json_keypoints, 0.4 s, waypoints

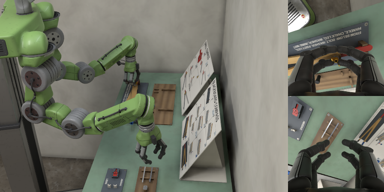R 466 -365 123, 12 7 -99, 94 31 14, 29, tips 18 -23 147, 18 22 147, -18 22 147, -18 -23 147. L 482 388 49, 1 -1 -100, 55 83 -1, 0, tips 18 9 130, 18 -4 130, -18 -11 130, -18 13 131. Base. Camera 292 -1435 1035, 12 85 -51, 99 -16 -4
{"right": {"points": [451.1, -373.7, 242.0, 443.0, -373.1, 119.7, 489.0, -357.7, 126.6], "thumb": [18.4, -22.5, 146.7], "index": [18.4, 22.5, 146.6], "middle": [-18.4, 22.5, 146.6], "ring": [-18.4, -22.6, 146.6]}, "left": {"points": [481.5, 389.1, 168.5, 487.6, 396.2, 48.5, 476.6, 379.6, 48.6], "thumb": [18.2, 8.6, 130.4], "index": [18.4, -4.4, 130.0], "middle": [-18.4, -11.3, 130.5], "ring": [-18.4, 13.1, 130.8]}, "base": [0.0, 0.0, 0.000]}

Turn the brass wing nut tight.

{"right": {"points": [451.3, -373.4, 242.0, 443.2, -372.7, 119.8, 489.1, -357.4, 126.6], "thumb": [18.4, -22.2, 146.1], "index": [18.4, 23.0, 146.9], "middle": [-18.4, 23.0, 146.9], "ring": [-18.4, -23.1, 146.9]}, "left": {"points": [495.7, 395.8, 167.6, 506.5, 396.0, 47.7, 486.5, 395.0, 47.6], "thumb": [18.2, 7.2, 129.6], "index": [18.4, -2.1, 128.5], "middle": [-18.4, -8.4, 128.8], "ring": [-18.4, 9.8, 128.9]}, "base": [0.1, 0.1, 0.000]}
